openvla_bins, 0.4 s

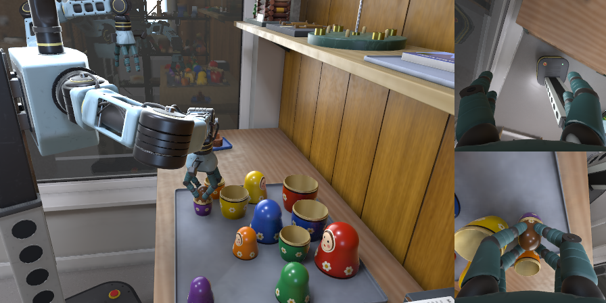R -71 114 978, -1 88 47, -97 -12 20, 9, tips 20 -12 130, 19 13 130, -19 13 130, -19 -14 130. L -396 -340 1332, -2 91 41, 58 35 -74, 112, tips 19 66 131, 19 -66 131, -19 -66 131, -19 66 131. Base. Camera 588, 2 -91 -41

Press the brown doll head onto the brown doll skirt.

128 127 128 128 128 128 25 130 117 132 128 144 134 128 142 133 128 112 134 128 128 128 128 128 128 255 128 128 128 128 128 128 128 128 128 128 128 128 128 128 128
